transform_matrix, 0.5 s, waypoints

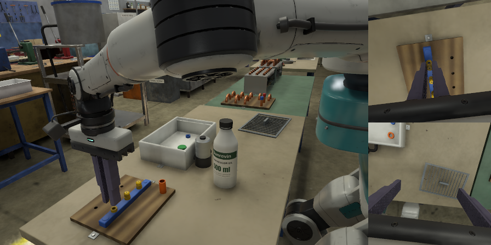R 381 -221 274, 0 0 -100, 0 -100 0, 128. L 509 399 60, 1 0 -100, 100 3 1, 11. Base. Camera 133 704 409, 47 -80 -37, -87 -49 -5
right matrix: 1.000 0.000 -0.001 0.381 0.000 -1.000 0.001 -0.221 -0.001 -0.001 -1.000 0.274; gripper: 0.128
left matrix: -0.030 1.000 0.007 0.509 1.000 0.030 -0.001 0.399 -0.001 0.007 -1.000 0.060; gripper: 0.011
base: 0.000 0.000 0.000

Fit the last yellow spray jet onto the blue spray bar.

right matrix: 1.000 0.000 0.000 0.381 0.000 -1.000 0.001 -0.221 0.000 -0.001 -1.000 0.274
left matrix: -0.030 1.000 0.003 0.507 1.000 0.030 -0.002 0.400 -0.002 0.003 -1.000 0.054; gripper: 0.000
